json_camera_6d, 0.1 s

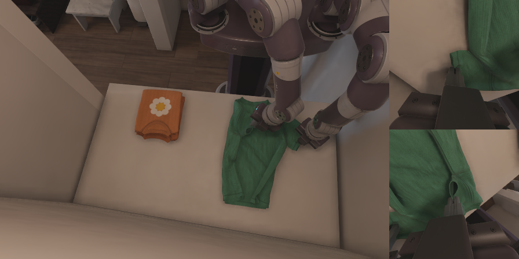R 226 -24 888, -17 17 97, -82 -57 -5, 3. L 411 40 907, 10 28 96, -62 -74 28, 3. Base. Camera 916, -9 -34 -94
{"right": {"position": [0.226, -0.024, 0.888], "rotation": [-0.545, 0.806, -0.232, -0.821, -0.568, -0.046], "gripper": 0.003}, "left": {"position": [0.411, 0.040, 0.907], "rotation": [-0.781, 0.617, -0.097, -0.616, -0.736, 0.280], "gripper": 0.003}, "base": [0.000, 0.000, 0.000]}

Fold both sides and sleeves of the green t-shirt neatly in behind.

{"right": {"position": [0.228, -0.022, 0.889], "rotation": [-0.552, 0.800, -0.235, -0.815, -0.577, -0.047], "gripper": 0.004}, "left": {"position": [0.411, 0.040, 0.909], "rotation": [-0.781, 0.618, -0.094, -0.616, -0.737, 0.278], "gripper": 0.004}, "base": [0.000, 0.000, 0.000]}
